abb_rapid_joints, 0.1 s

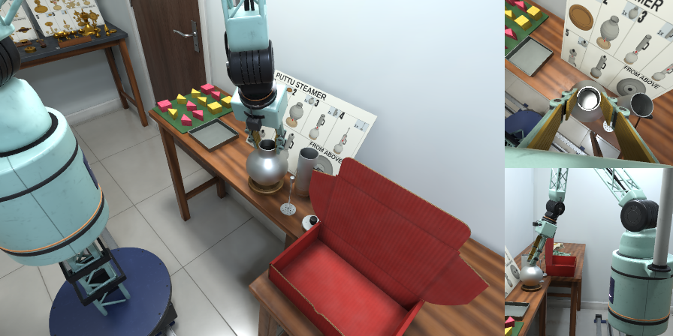R joints 41 42 131 95 22 19, 587 -314 179, 36 18 -92, 45 -89 0, 58. Torso joints 268. Camera 66 -814 744, 50 54 -68, 74 -67 1
MoveAbsJ [40.7,42.0,130.5,95.4,21.8,18.7], vmax, fine, tool0;
g_MoveTo 57.9;
Set_torso [268.4];

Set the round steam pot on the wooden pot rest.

MoveAbsJ [40.7,42.2,130.5,95.9,21.8,18.1], vmax, fine, tool0;
g_MoveTo 48.0;
